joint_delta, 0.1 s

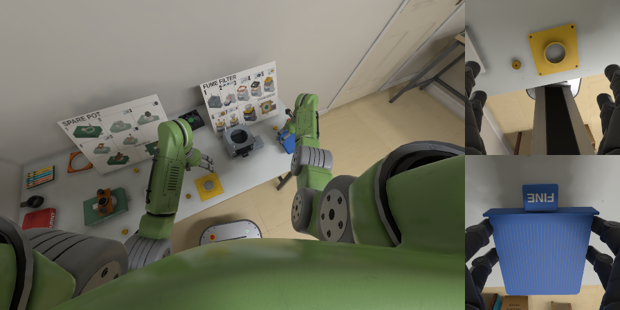R joints 23 13 42 30 148 102 -159, 539 -393 65, 0 0 -100, 25 -97 0, 95, tips 18 -57 147, 18 55 147, -18 55 147, -18 -57 147. L joints -18 -46 84 72 124 143 -127, 376 99 207, 0 0 -100, 0 -100 0, 126, tips 18 74 147, 18 -74 147, -18 -74 147, -18 74 147. Torso joints 808. Base. Camera 95 -12 854, 44 -7 -89, -17 -99 0

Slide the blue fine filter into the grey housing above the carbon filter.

R498491506507497506519485t500535497i500448490m500447489r500556489 L500499500501500500500500 B500500500
